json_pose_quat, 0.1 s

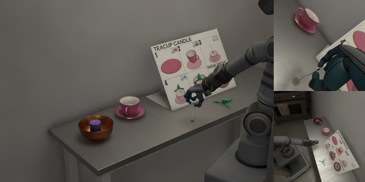R 393 -127 74, 12 -1 -99, 99 -12 12, 7, tips 15 26 91, 15 53 92, 5 37 62. Base. Camera -409 1404 940, 53 -74 -42, -82 -57 -2
{"arm": {"position": [0.393, -0.127, 0.074], "rotation": [0.046, 0.746, 0.663, 0.042], "gripper": 0.007, "thumb": [0.015, 0.026, 0.091], "index": [0.015, 0.053, 0.092], "middle": [0.005, 0.037, 0.062]}, "base": [0.000, 0.000, 0.000]}

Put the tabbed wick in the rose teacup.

{"arm": {"position": [0.393, -0.127, 0.072], "gripper": 0.006, "thumb": [0.015, 0.026, 0.090], "index": [0.014, 0.053, 0.092]}}
